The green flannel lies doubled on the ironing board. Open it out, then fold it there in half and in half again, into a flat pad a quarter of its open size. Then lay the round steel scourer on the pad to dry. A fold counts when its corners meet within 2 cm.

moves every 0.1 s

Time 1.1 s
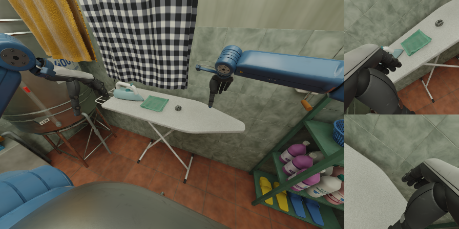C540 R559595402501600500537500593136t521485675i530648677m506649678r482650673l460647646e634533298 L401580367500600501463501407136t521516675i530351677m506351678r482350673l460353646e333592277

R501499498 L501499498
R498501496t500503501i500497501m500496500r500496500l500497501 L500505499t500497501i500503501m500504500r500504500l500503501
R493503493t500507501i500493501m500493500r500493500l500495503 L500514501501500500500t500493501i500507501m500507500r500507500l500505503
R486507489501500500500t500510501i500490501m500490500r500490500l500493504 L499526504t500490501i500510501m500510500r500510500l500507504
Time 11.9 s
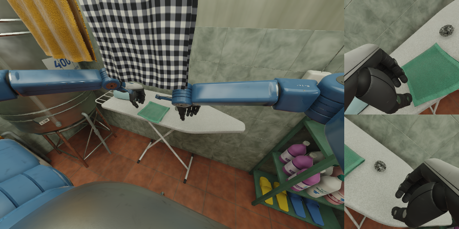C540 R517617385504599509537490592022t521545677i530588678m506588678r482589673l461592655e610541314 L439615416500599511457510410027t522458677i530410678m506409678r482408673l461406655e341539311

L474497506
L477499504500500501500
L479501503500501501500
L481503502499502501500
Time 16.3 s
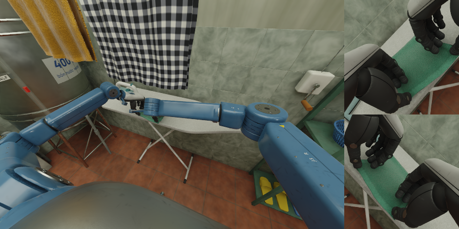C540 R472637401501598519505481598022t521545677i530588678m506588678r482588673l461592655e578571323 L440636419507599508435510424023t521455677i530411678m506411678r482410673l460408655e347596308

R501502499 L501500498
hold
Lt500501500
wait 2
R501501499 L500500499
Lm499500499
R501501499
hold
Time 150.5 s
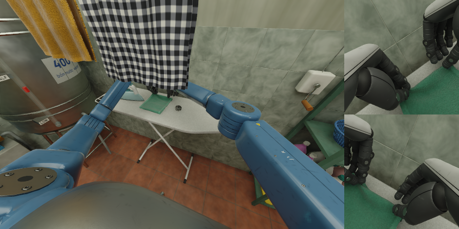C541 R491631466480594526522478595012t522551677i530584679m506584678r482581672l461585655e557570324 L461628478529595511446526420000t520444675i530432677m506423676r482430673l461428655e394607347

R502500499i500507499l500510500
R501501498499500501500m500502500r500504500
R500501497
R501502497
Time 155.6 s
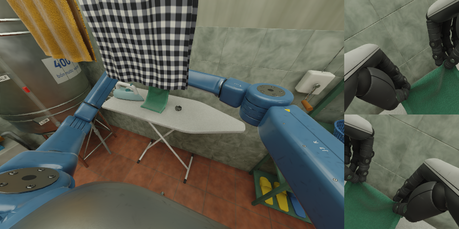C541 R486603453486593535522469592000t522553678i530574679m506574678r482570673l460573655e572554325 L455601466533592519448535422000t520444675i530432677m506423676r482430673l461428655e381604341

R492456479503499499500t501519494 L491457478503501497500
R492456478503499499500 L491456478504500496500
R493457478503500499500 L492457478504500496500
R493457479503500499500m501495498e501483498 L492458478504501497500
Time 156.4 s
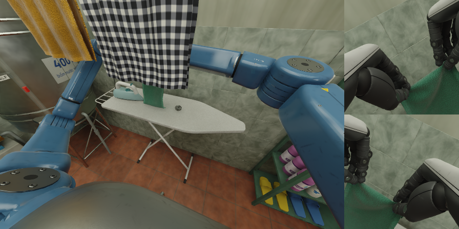C540 R481568439488589543521460589000t522553678i530573679m506573679r482570673l460573655e578534322 L449566451541586529451548427000t520444675i530432677m506423676r482430673l461428655e369596336

R498468492 L498468492
R499475493t501518494i499489496e494486498 L499476494501500499500
R500485496t500513496i499491497m500496498e494490499 L500486496
Rt500512496i499492497m500497498e494498501 L500494497
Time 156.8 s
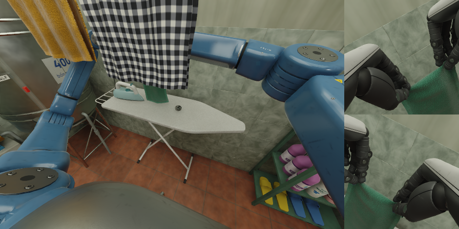C540 R480559437488589543521460589000t522552678i530573679m506573679r482570673l460573655e578527321 L449558450542586530451549428000t520444675i530432677m506423676r482430673l461428655e369593337

hold
R501499498
Ri500493498
Rt501513497
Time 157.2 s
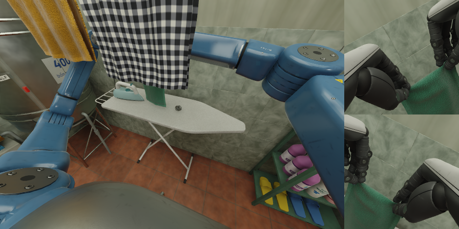C541 R480559437487589543521460589000t521551678i530573679m506573678r482570673l460573655e578527321 L449558450542585530452549428000t520444675i530432677m506423676r482430673l461428655e369593337

hold
hold
hold
L501498499
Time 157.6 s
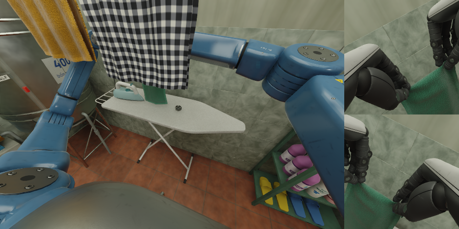C541 R480559437487589543521460589000t522552678i531573679m506574678r482570673l460573655e578527321 L449558450542585530452550428000t520444675i530432677m506423676r482430673l461428655e369593337

hold
hold
hold
hold
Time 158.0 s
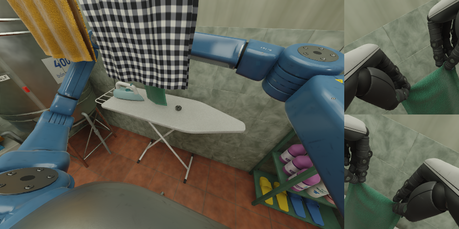C541 R480559437487589543521460589000t522552678i531573679m506574678r482570673l460573655e578527321 L449558450542585530452550428000t519444675i530432677m506423676r482430673l461428655e369593337

hold
hold
hold
hold
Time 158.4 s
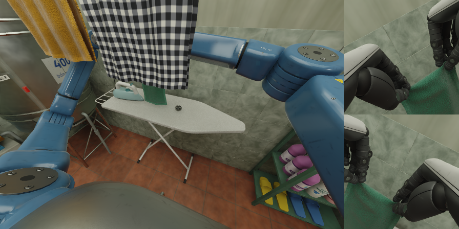C541 R480559437487589543521460589000t522552678i531573679m506574678r482570673l460573655e578527321 L449558450542585530452550428000t519444675i530432677m506423676r482430673l461428655e369593337

hold
hold
hold
hold
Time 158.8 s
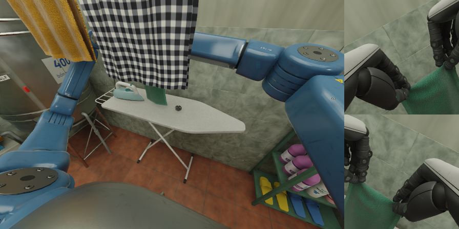C541 R480559437487589543521460589000t522552678i531573679m506574678r482570673l460573655e578527321 L449558450542585530452550428000t519444675i530432677m506423676r482430673l461428655e369593337

hold
hold
hold
hold
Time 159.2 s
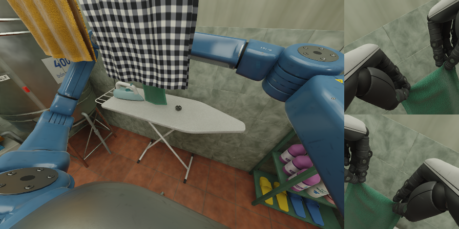C541 R480559437487589543521460589000t522552678i531573679m506574678r482570673l460573655e578527321 L449558450542585530452550428000t519444675i530432677m506423676r482430673l461428655e369593337

hold
hold
hold
hold
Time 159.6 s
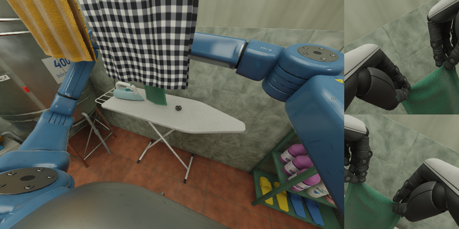C541 R480559437487589543521460589000t522552678i531573679m506574678r482570673l460573655e578527321 L449558450542585530452550428000t519444675i530432677m506423676r482430673l461428655e369593337

hold
hold
hold
hold
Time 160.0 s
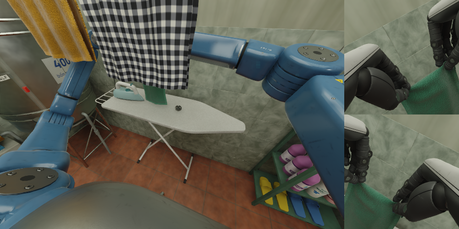C541 R480559437487589543521460589000t522552678i531573679m506574678r482570673l460573655e578527321 L449558450542585530452550428000t519444675i530432677m506423676r482430673l461428655e369593337

hold
hold
hold
hold
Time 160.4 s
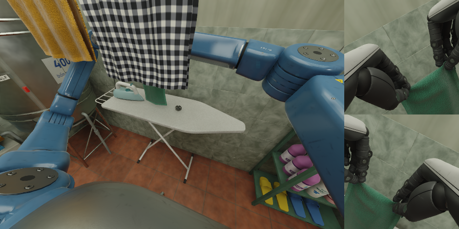C541 R480559437487589543521460589000t522552678i531573679m506574678r482570673l460573655e578527321 L449558450542585530452550428000t519444675i530432677m506423676r482430673l461428655e369593337

hold
hold
hold
hold
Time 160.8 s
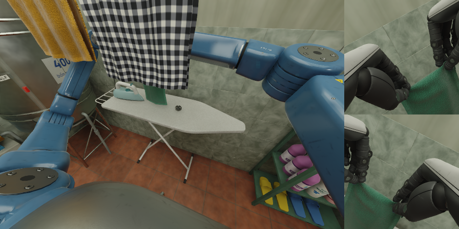C541 R480559437487589543521460589000t522552678i531573679m506574678r482570673l460573655e578527321 L449558450542585530452550428000t519444675i530432677m506423676r482430673l461428655e369593337

hold
hold
hold
hold
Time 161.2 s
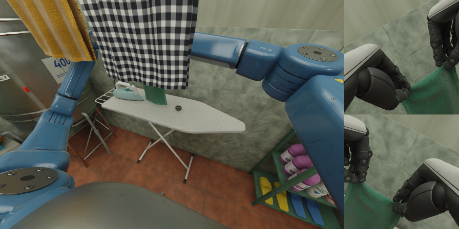C541 R480559437487589543521460589000t522552678i531573679m506574678r482570673l460573655e578527321 L449558450542585530452550428000t519444675i530432677m506423676r482430673l461428655e369593337

hold
hold
hold
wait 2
R499498494 L499498494
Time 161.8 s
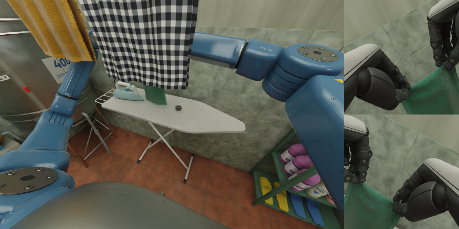C541 R480559437487589543521460589000t522552678i531573679m506574678r482570673l460573655e578527321 L449558450542585530452550428000t519444675i530432677m506423676r482430673l461428655e369593337

R497498491 L497498490
R497498489 L496497489
R497498489 L497498489
R497499489 L498499490
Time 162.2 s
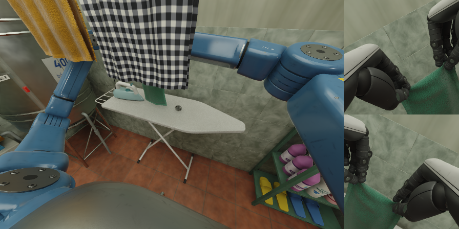C540 R479559434487589544521459589000t522552678i531573679m506574678r482570673l460573655e579526321 L448557446542585531452550428000t519444675i530432677m506423676r482430673l461428655e366593334

R497499489 L497499490
R497498490 L497498490
R497498489 L497497489
R497498489 L497498489
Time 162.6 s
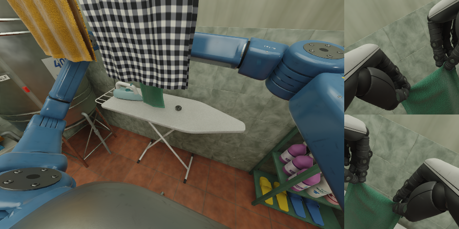C541 R477559430487589544521459589000t522552678i531573679m506574678r482570673l460573655e579525320 L446557442542585531452550428000t519444675i530432677m506423676r482430673l461428655e363593331

R498499491 L497499491
R501502499 L501502499
R505506509 L505506509
R508510517 L509510517499500501500
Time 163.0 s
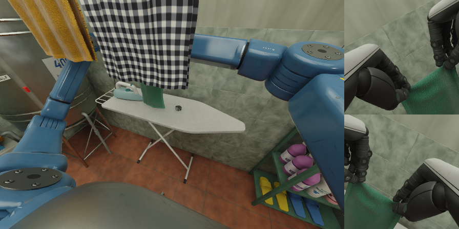C540 R478561431488589543521460589000t522552678i531573679m506574678r482570673l460573655e579526321 L447559444542586530451549428000t519444675i530432677m506423676r482430673l461428655e363594332

R509513520499500500500t500513496 L510513520498500501500
R510516521 L510515520499500501500
R510518520t501514496i499491497m500496499 L510518520499500501500
R511521520500500501500t501516495i499490496m500495498 L510521520499500502500
